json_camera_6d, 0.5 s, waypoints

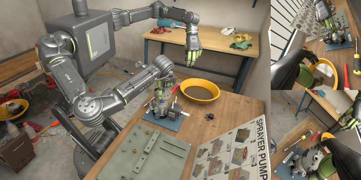R 130 8 820, 2 80 60, 40 -56 73, 77, tips 15 3 125, 24 95 127, 6 95 125, -10 43 56, -22 42 51. L 289 -157 946, 2 81 59, -1 -59 81, 46, tips 15 -16 124, 24 -77 125, 7 -78 125, -10 -40 66, -21 -39 59. Base. Camera 1476, -2 -80 -60
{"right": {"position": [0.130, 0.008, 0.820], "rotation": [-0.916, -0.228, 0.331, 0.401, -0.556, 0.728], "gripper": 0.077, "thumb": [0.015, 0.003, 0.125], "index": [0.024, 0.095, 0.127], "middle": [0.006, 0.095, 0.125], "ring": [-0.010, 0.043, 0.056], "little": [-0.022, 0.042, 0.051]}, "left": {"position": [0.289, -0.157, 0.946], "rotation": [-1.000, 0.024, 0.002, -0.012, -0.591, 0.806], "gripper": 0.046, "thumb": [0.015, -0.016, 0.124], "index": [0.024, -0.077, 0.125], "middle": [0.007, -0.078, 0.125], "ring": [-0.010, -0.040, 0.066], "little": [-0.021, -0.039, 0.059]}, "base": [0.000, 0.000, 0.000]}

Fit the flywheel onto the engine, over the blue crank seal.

{"right": {"position": [0.131, 0.007, 0.820], "rotation": [-0.450, -0.526, 0.722, 0.893, -0.283, 0.351], "gripper": 0.062, "thumb": [0.016, 0.031, 0.123], "index": [0.022, 0.087, 0.128], "middle": [0.006, 0.076, 0.123], "ring": [-0.010, 0.043, 0.056], "little": [-0.022, 0.042, 0.051]}, "left": {"position": [0.288, -0.157, 0.946], "rotation": [-1.000, 0.025, 0.003, -0.012, -0.592, 0.806], "gripper": 0.046, "thumb": [0.015, -0.016, 0.124], "index": [0.024, -0.078, 0.125], "middle": [0.007, -0.078, 0.125], "ring": [-0.010, -0.040, 0.066], "little": [-0.021, -0.039, 0.059]}, "base": [0.000, 0.000, 0.000]}
